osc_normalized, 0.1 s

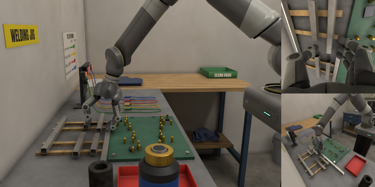R 666 -244 47, 29 0 -96, -96 -1 -29, 60, tips 0 -43 176, 30 40 178, 0 40 178, -30 41 178. Base. Camera 548 740 417, -5 -97 -25, -100 5 0

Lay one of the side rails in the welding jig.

[-0.001, 0.089, 0.001, 0.000, 0.000, 0.000, 0.21, 0.000, 0.000, 0.000, 0.000, 0.000, 0.000, 0.000, 0.000, 0.000, 0.000, 0.000, 0.000, 0.000, 0.000, 0.000]
